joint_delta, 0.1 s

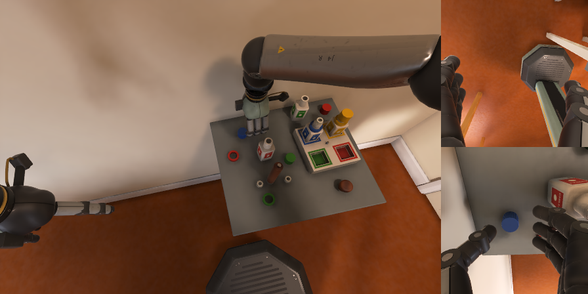R joints 106 6 -127 68 -62 27 -28, 635 -82 95, 0 0 -100, -100 -2 0, 46, tips 0 -33 145, 23 31 147, 0 31 147, -23 31 147. L joints -10 132 15 123 -65 34 -130, 411 381 277, 0 0 -100, 0 -100 0, 126, tips 0 76 145, 23 -74 147, 0 -74 147, -23 -74 147. Torso joints 692. Base. Camera 295 65 707, 41 -4 -91, -22 -97 -6

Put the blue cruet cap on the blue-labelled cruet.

R458462502441507491450501t500500500i500500500m500500500r500500500 L501501501501500501501500 B500500500
